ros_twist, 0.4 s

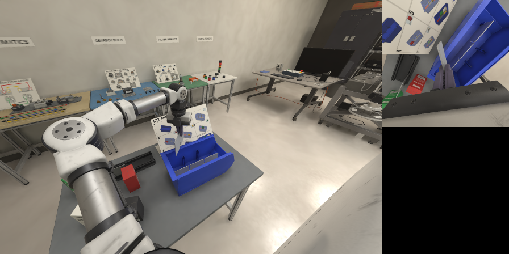R 730 -235 267, 0 -1 -100, -65 -76 1, 2. Base. Head -28 36. Camera 247 -41 685, 71 -38 -59, -47 -88 0

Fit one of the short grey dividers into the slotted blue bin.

twist: {linear: {x: -0.094, y: -0.159, z: 0.000}, angular: {x: 0.02, y: 0.00, z: 0.68}}
gripper: {position: 0.000}
cmd_vel: {linear: {x: 0.000, y: 0.000}, angular: {z: 0.000}}
head: {pan: 0.00, tilt: 0.00}
